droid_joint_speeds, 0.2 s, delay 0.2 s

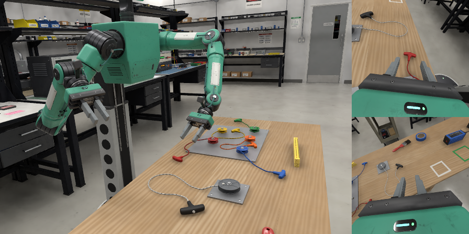R joints -25 31 60 129 -128 77 0, 370 -632 267, 75 -24 -61, -31 -95 -1, 27. L joints 90 -10 -139 75 32 26 -125, 485 -247 79, -26 -77 -58, -95 32 0, 58. Torso joints 758. Camera 917 -1211 477, -43 86 -28, 90 44 -5

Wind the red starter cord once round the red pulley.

[0.00, 0.00, 0.01, 0.00, 0.01, 0.00, 0.00, 0.75, -0.03, -0.01, 0.02, -0.03, -0.05, -0.01, 0.04, 0.47, -0.002]
